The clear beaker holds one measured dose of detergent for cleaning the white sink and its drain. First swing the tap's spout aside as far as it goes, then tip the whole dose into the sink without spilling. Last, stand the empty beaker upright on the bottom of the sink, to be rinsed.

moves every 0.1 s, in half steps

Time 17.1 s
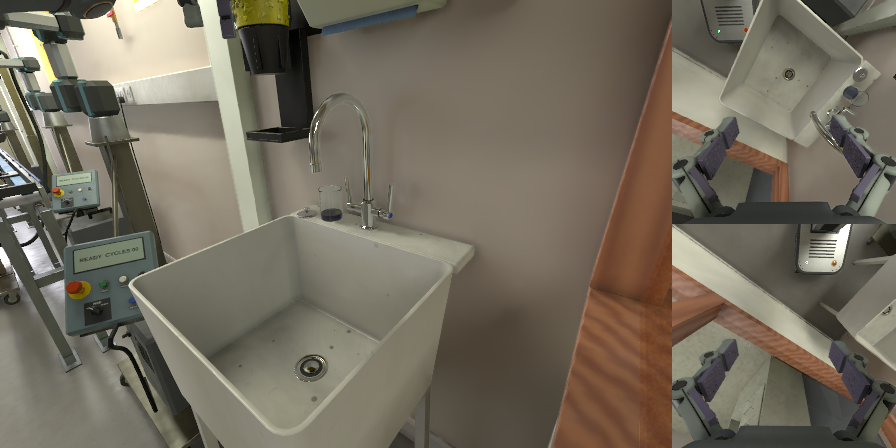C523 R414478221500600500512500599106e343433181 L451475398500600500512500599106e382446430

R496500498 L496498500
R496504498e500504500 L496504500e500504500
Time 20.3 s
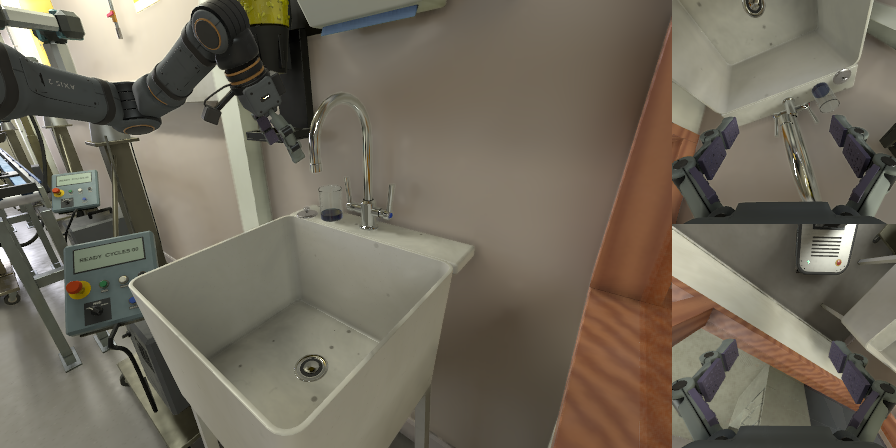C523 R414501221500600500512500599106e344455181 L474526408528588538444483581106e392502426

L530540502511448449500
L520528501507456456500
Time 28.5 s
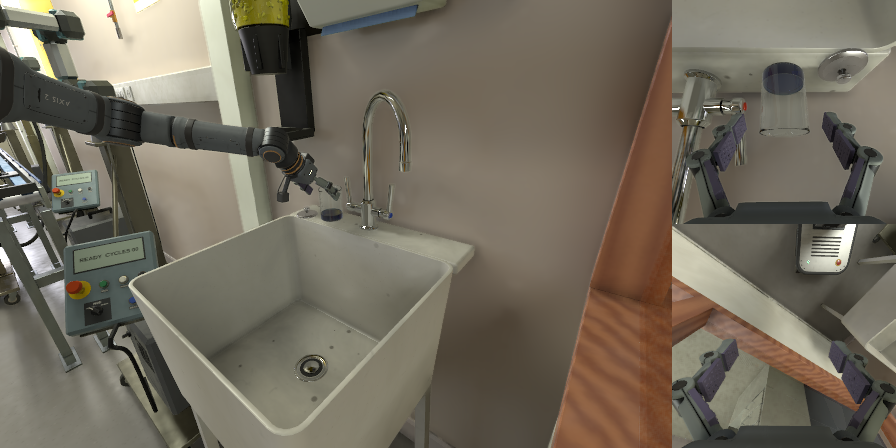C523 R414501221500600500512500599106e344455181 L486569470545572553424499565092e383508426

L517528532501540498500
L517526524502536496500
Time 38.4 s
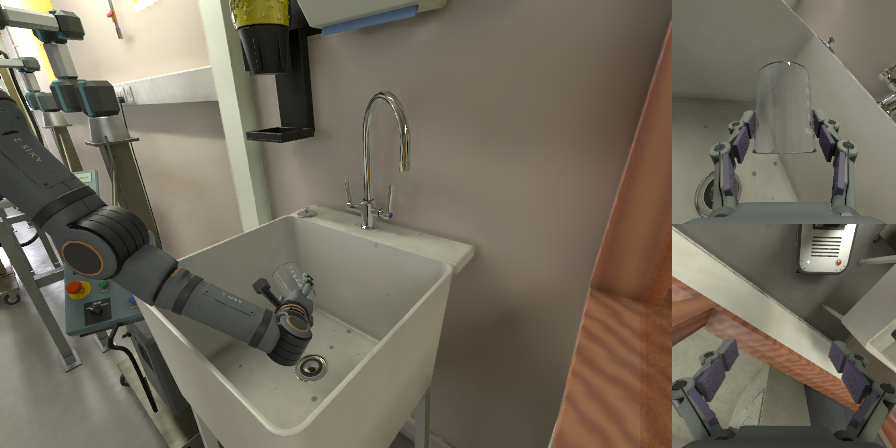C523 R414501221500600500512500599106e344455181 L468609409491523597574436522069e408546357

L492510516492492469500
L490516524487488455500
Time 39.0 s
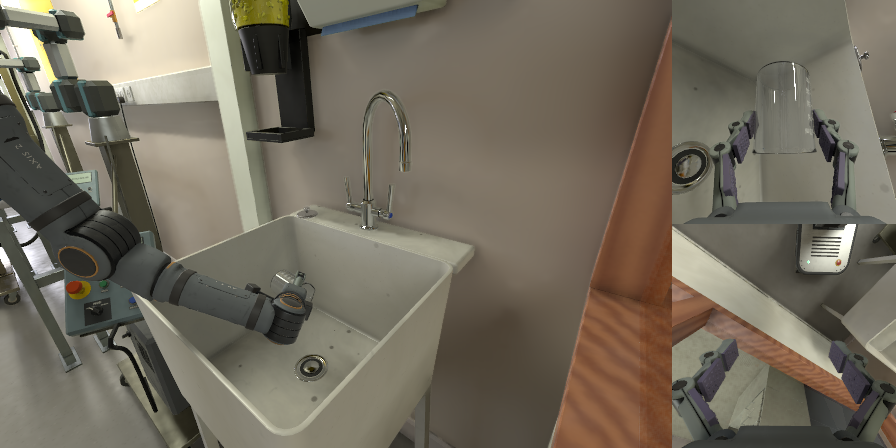C523 R414501221500600500512500599106e344455181 L466615415494539592537416539069e401550363

L493528530474480425500
L493528530471480426500
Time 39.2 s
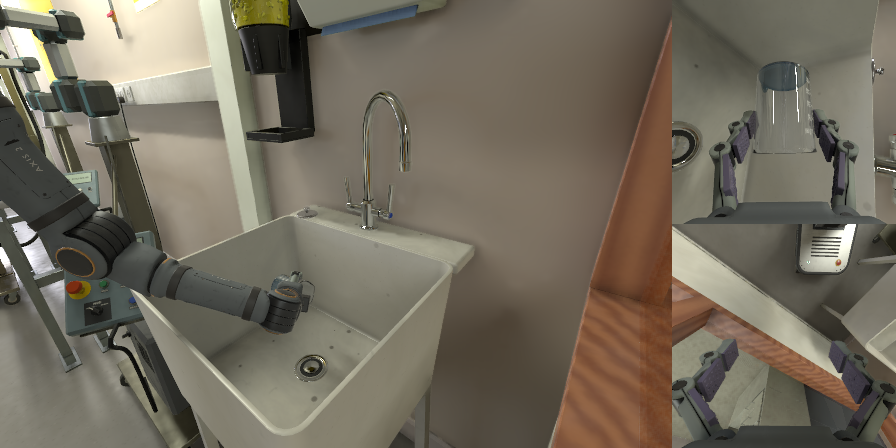C523 R414501221500600500512500599106e344455181 L466617418498547588517413547069e396552366

L496530529471480426500
L496528529469478425500
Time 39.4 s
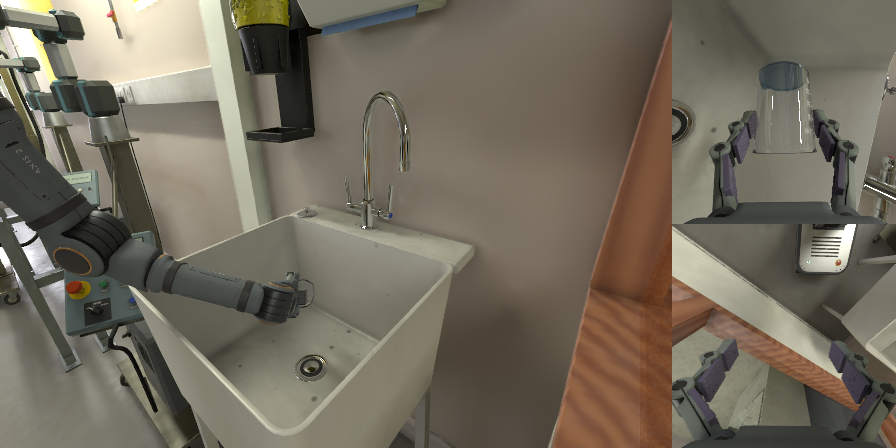C523 R414501221500600500512500599106e344455181 L465620420503554584497416554069e392552370

L496528529468478427500
L495528527467478429500
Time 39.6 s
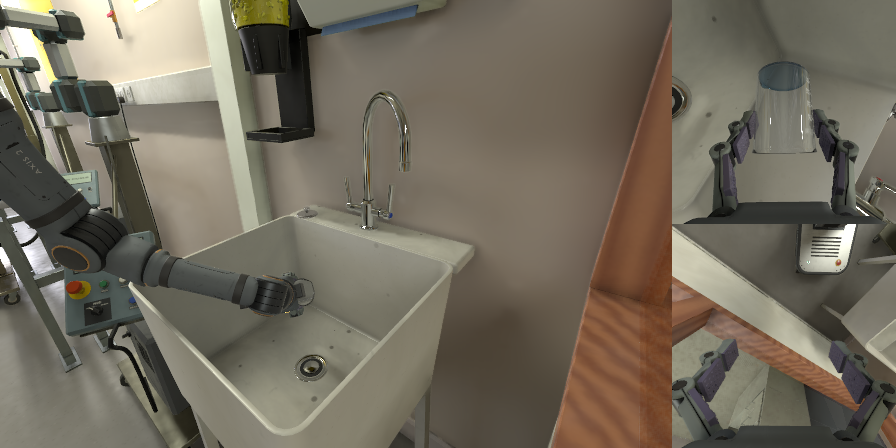C523 R414501221500600500512500599106e344455181 L465622422509560580477423560069e388553374

L495528527465478428500
L496528525465476430500
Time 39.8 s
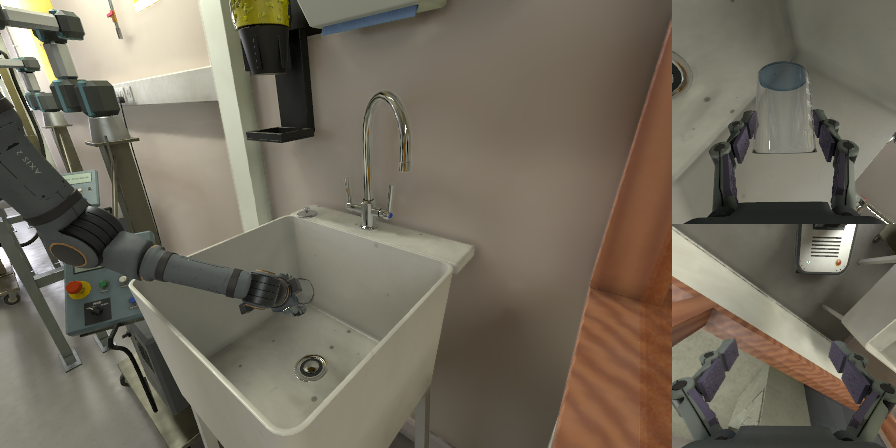C523 R414501221500600500512500599106e344455181 L465624424517564575460435565069e383553378

L495528527465476430500
L495528527462474430500
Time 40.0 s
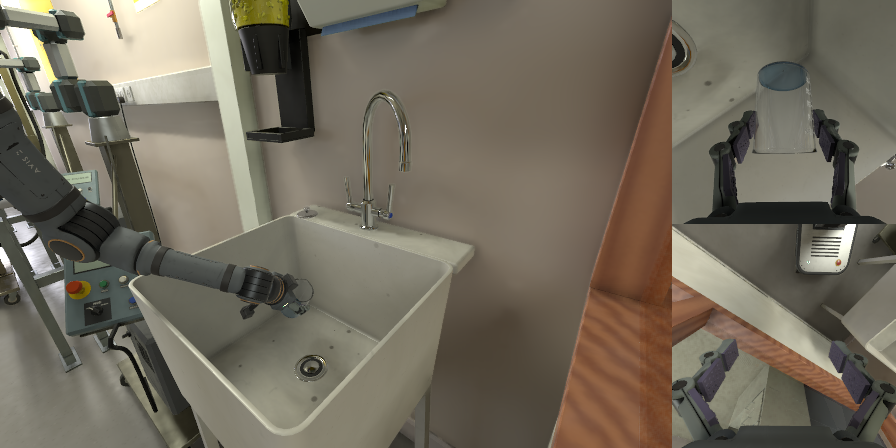C523 R413501221500600500512500599106e344455181 L465627426524567570445451567069e379552382

L492532528461474432500
L491538529460472434500
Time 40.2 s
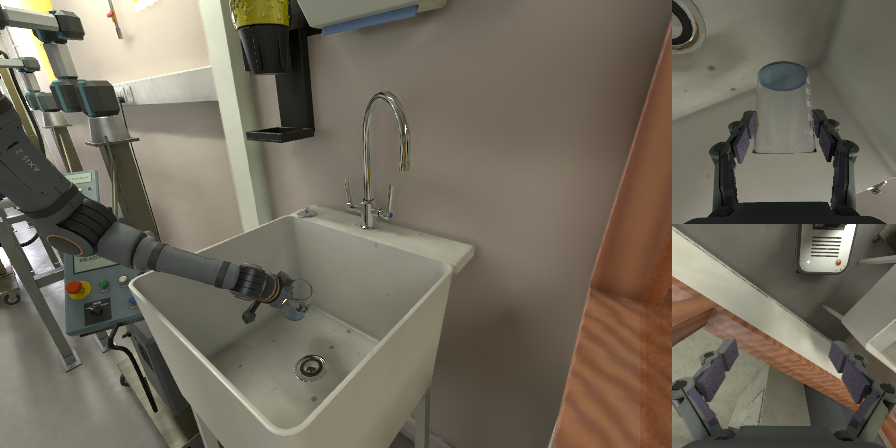C523 R414501221500600500512500599106e344455181 L465629428532569565432469567069e376551385

L485550533463470442500
L481564533470468450500
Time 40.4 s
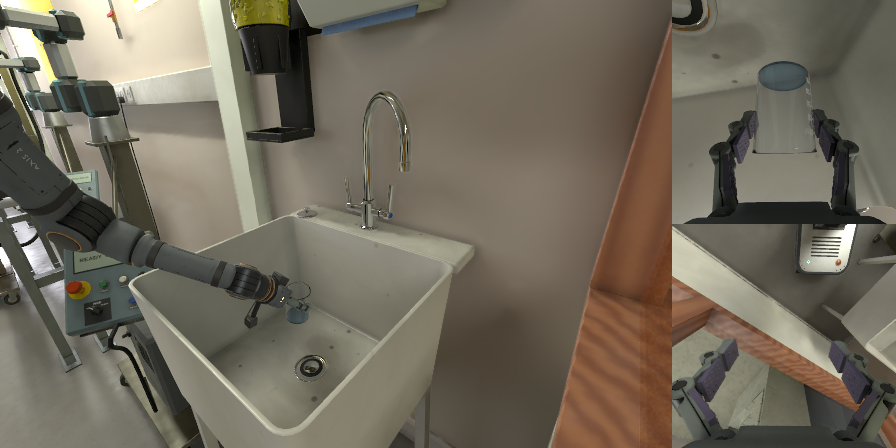C523 R413501221500600500512500599106e344455181 L464633431538570560424487563069e374550388

L477572531481472467500
L478578525490476484500
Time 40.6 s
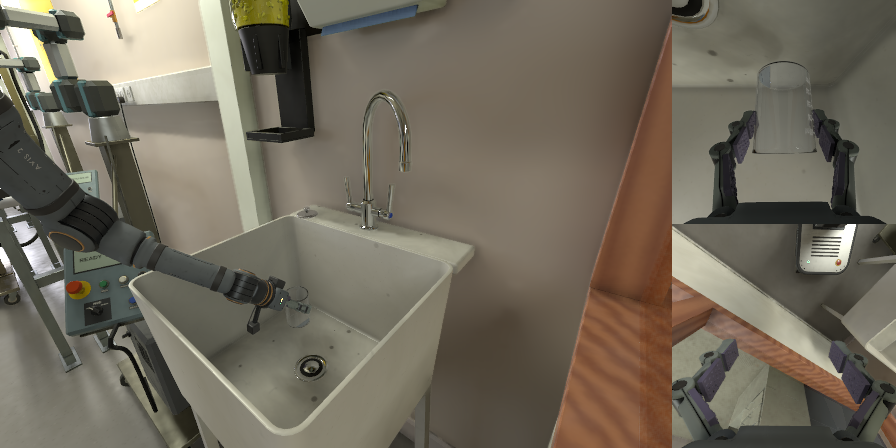C523 R413501221500600500512500599106e344455181 L462639434540570559418498557069e375550388

L481570515497484494500
L485560508498488499500
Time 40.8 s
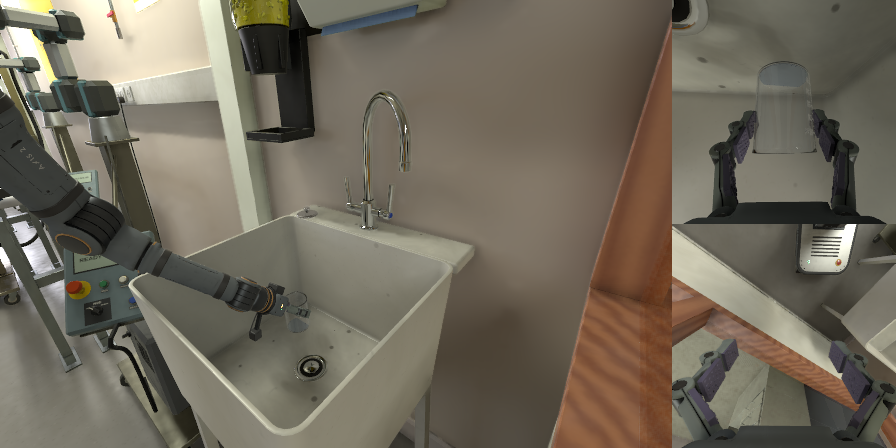C523 R414501221500600500512500599106e344455181 L461645435539569561416500554069e380550385

L488546501
L492536498
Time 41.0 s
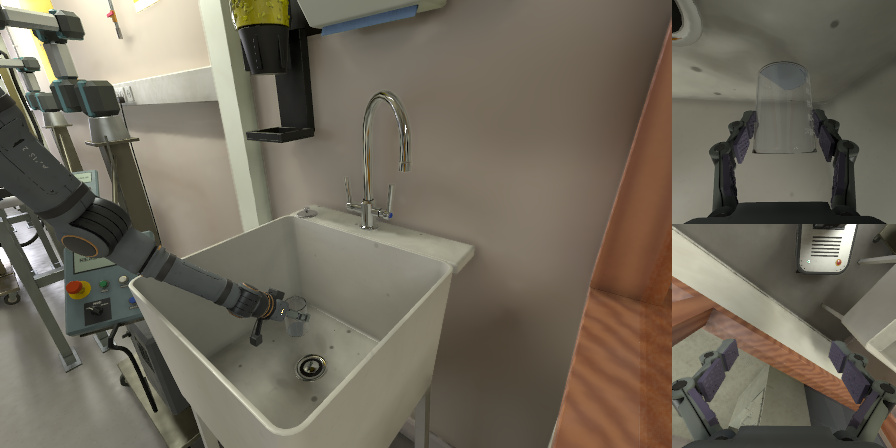C523 R414501221500600500512500599106e344455181 L460649436537570561415500552069e384551383

L495528497499496502500
L496522495
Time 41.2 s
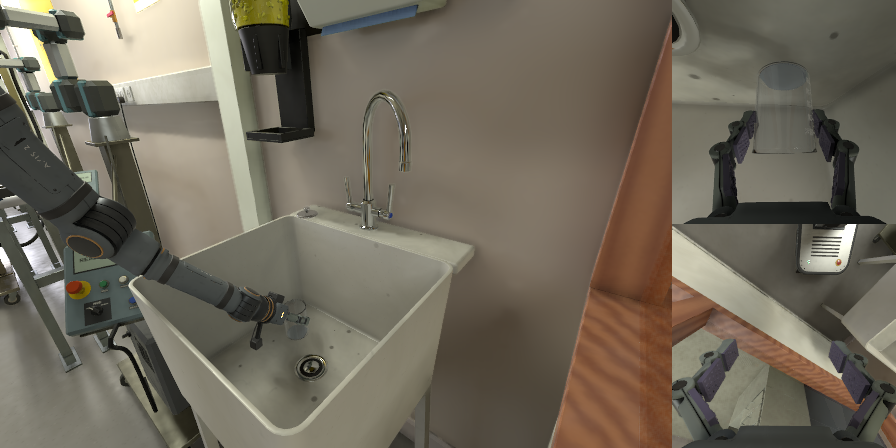C523 R413501221500600500512500599106e344455181 L459651435537570561414500551069e388550382

hold
hold
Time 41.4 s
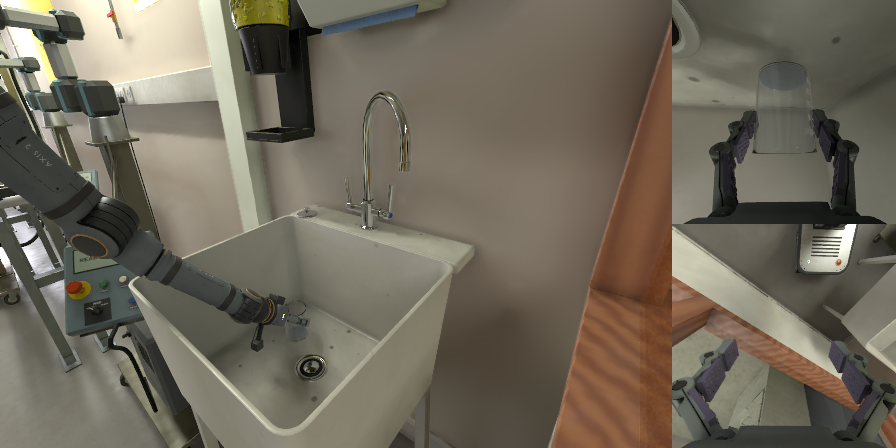C523 R413501221500600500512500599106e344455181 L460652435536570562414500551069e390550381

L496504498
hold
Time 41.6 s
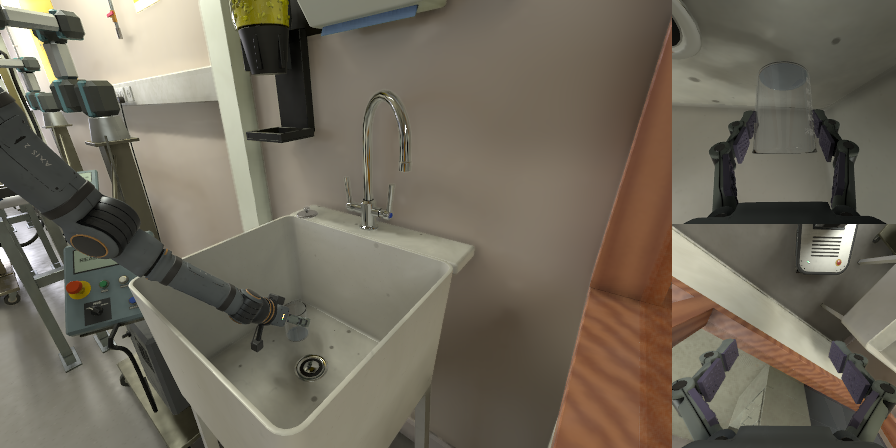C523 R413501220500600500512500599106e344455181 L460652435536570562414500551069e391550380

hold
hold
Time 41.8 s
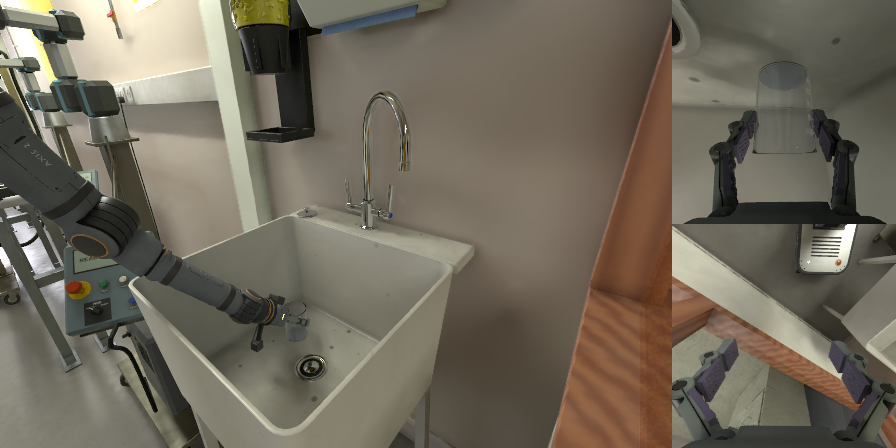C523 R413501220500600500512500599106e344455181 L460652435536570562414500551069e391550380

L497502501500500500526
L496498500
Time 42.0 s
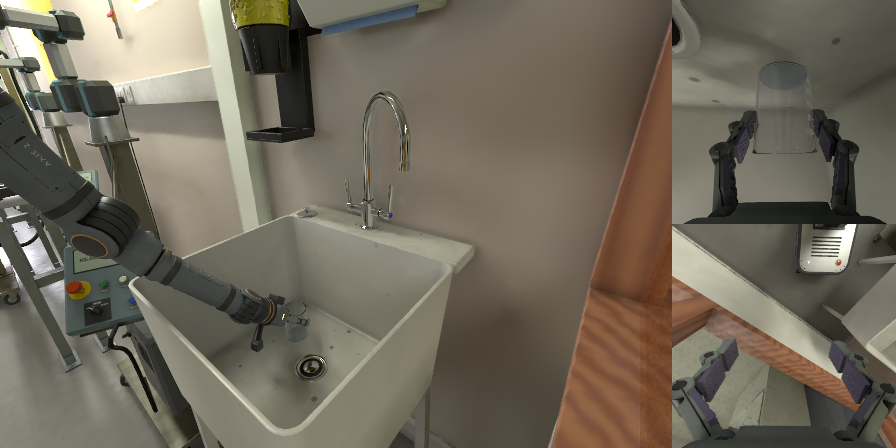C523 R413501220500600500512500599106e344455181 L460652435536570562414500551070e391550380

hold
L500494500
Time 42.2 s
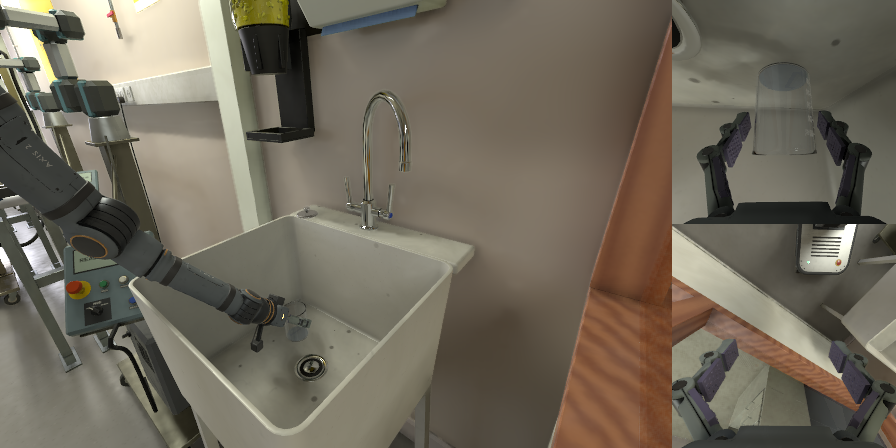C523 R414501221500600500512500599106e344455181 L459652435536570562414500551089e390550381

L497486501500496500500
L496472498503492499500
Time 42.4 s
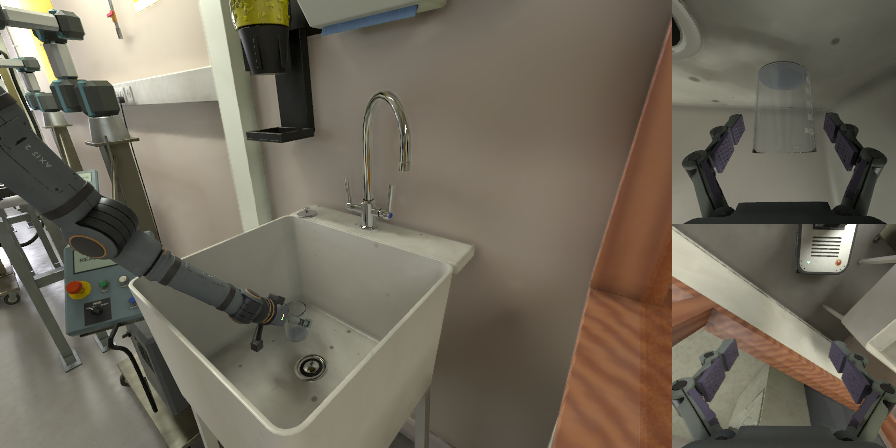C523 R414501221500600500512500599106e344455181 L459652435536570562414500550096e389550381

L495454493503486499500
L493438487503480499500
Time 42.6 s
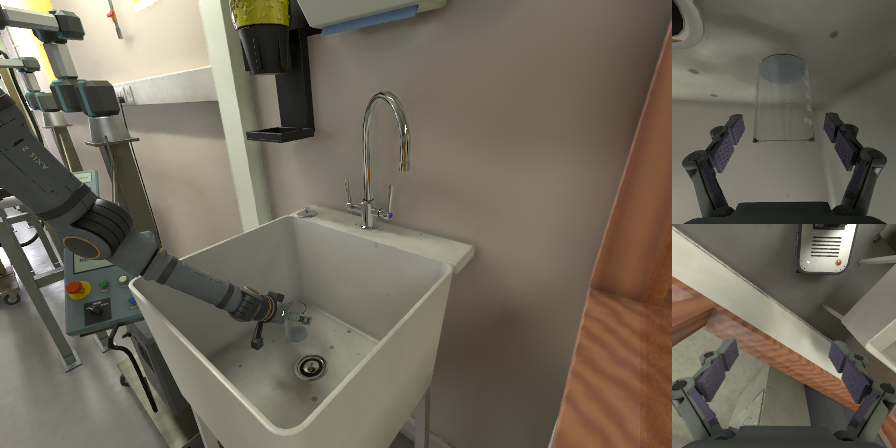C523 R414501221500600500512500599106e344455181 L459648434533569564412500547096e386551381

L491420477501478498500
L491408466498478499500
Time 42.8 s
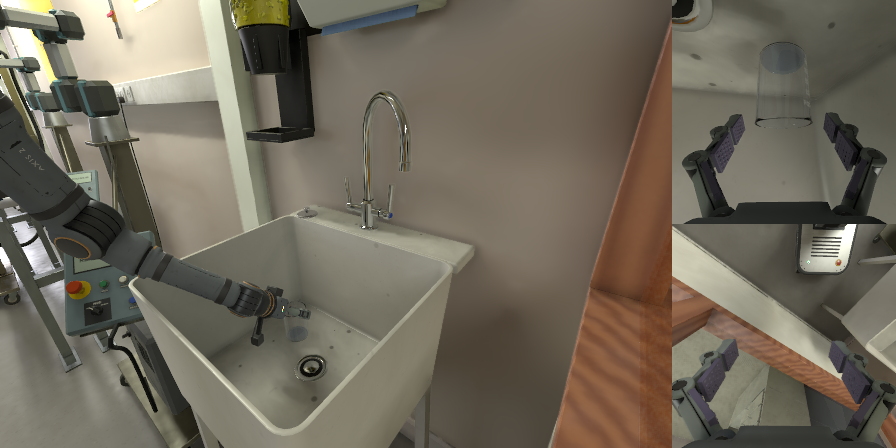C523 R413501221500600500512500599106e344455181 L459644433531569566409500542096e381551383

L488394453496482498500
L487388443496484500500
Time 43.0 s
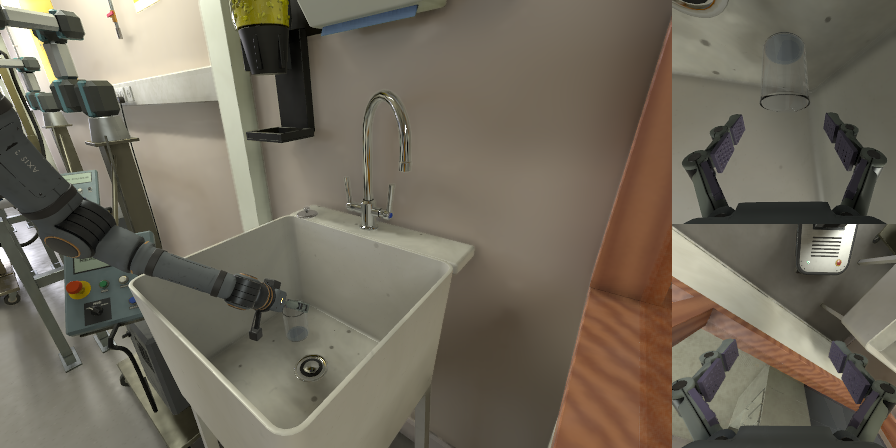C523 R413501221500600500512500599106e344455181 L458634429527570567407501536096e375551385

L488386442494488499500
L489392443494490499500
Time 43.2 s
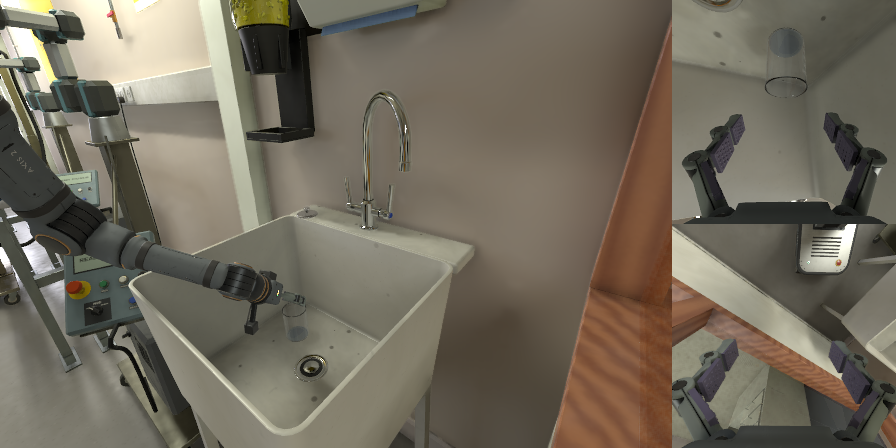C523 R413501221500600500512500599106e344455181 L457625424525571566406502533096e370551386

L490406450
L491422457496494498500
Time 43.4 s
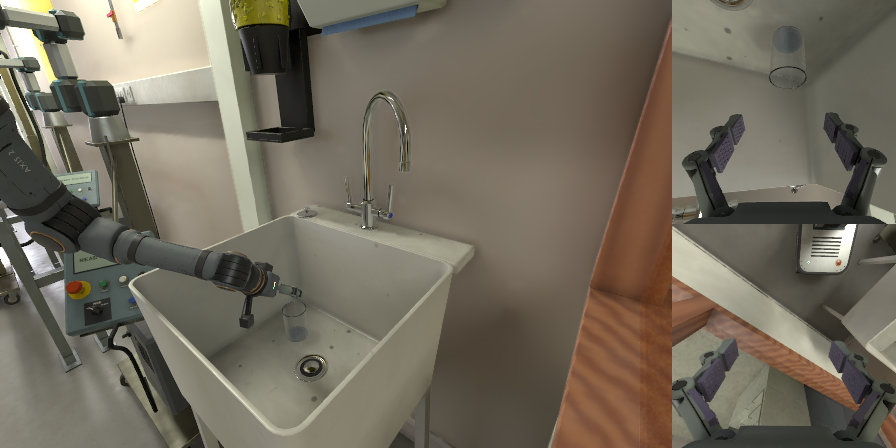C523 R413501221500600500512500599106e344455181 L456618420524572565405502532096e367550388

L493440469
L495456479498496499500
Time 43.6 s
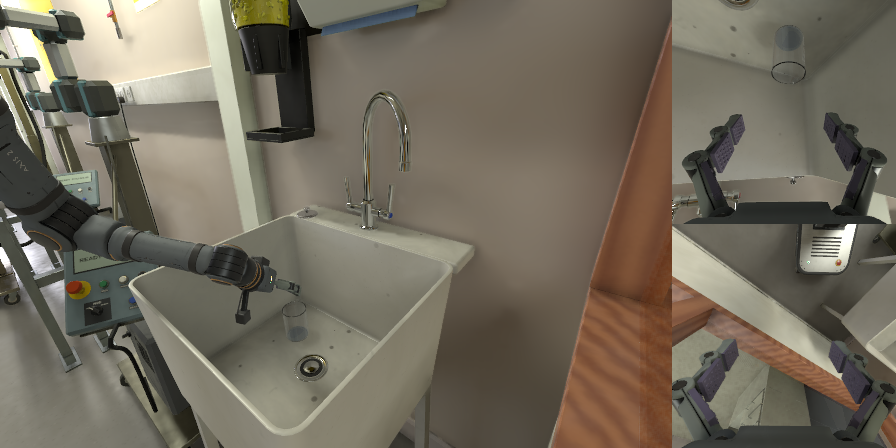C523 R413501221500600500512500599106e344455181 L456613418524572565405503531096e365549389

L497474489
hold
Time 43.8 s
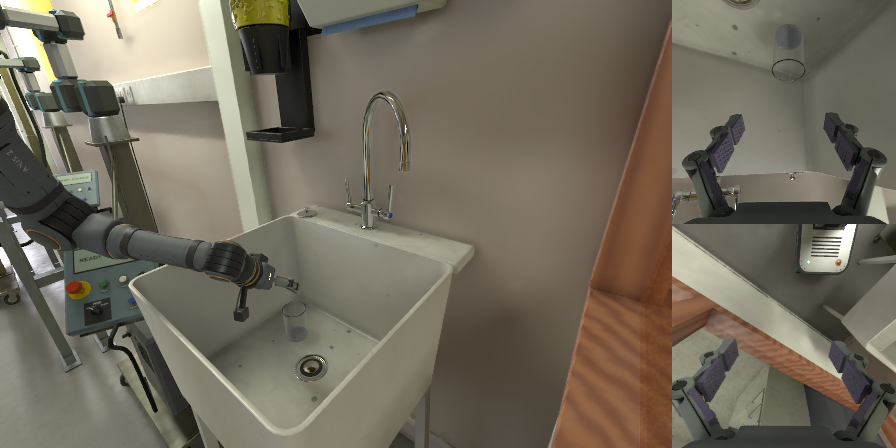C523 R413501221500600500512500599106e344455181 L456611417523572565405503530096e364549389

hold
hold
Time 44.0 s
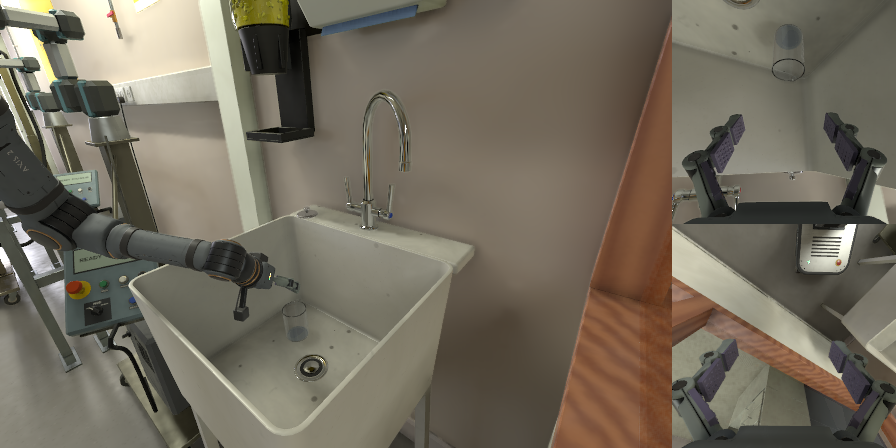C523 R413501221500600500512500599106e344455181 L456611417523572565405503530096e365549389

hold
hold
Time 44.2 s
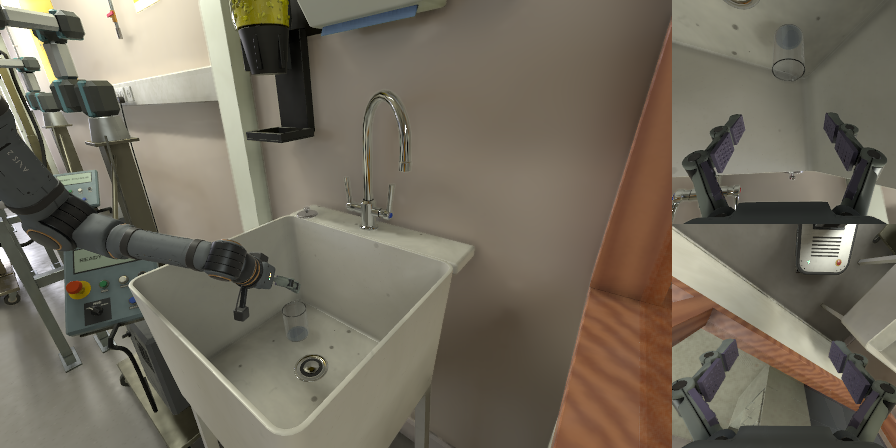C523 R413501221500600500512500599106e344455181 L456611417523572565405503530096e365549389

hold
hold
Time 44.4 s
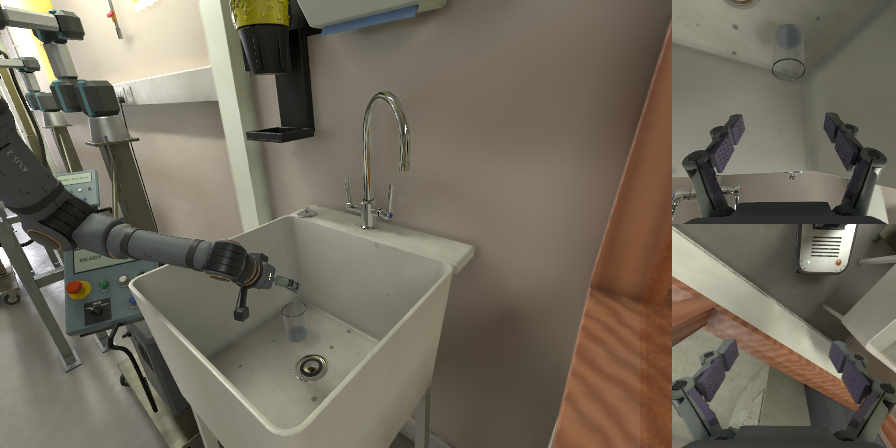C523 R413501221500600500512500599106e344455181 L456611417523572565405503530096e365549389

hold
hold
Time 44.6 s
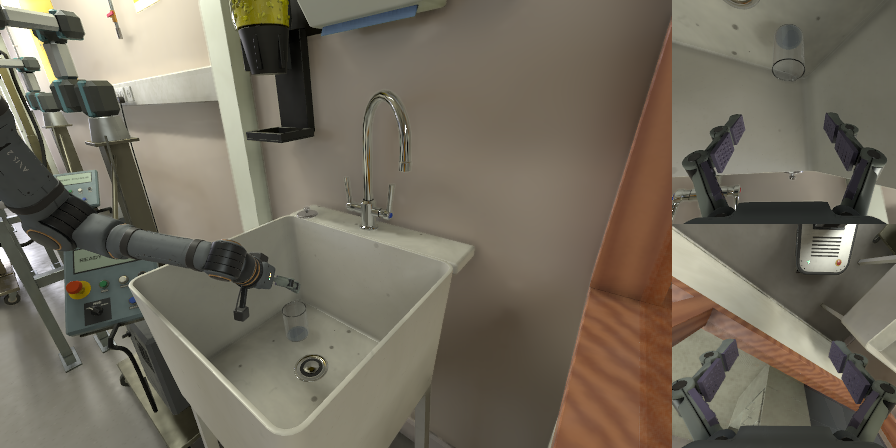C523 R413501221500600500512500599106e344455181 L456611417523572565405503530096e365549389

done
